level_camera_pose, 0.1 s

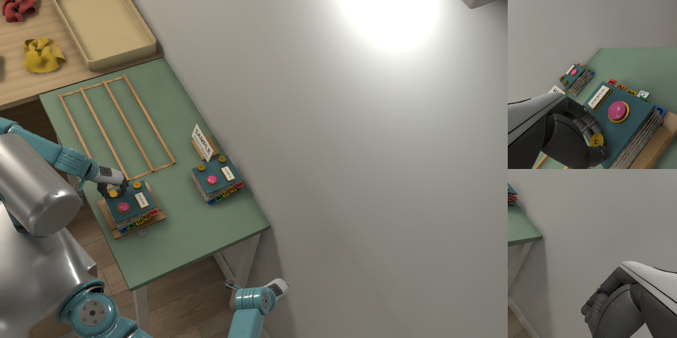R 229 1492 581, 1 100 0, 77 -1 64, 0, tips 21 44 80, 18 48 125, 6 43 74. L -251 1581 949, -1 100 0, -94 -1 -33, 17, tips 16 -31 124, 24 -62 125, 7 -63 125. Base. Camera 1665, 10 82 56, 99 -12 0
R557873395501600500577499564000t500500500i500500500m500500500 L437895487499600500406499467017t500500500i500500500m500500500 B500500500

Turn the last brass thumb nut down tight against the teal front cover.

Ri500499499m500500501 L437896487499600500401499510002t500483494i499506498m500509497
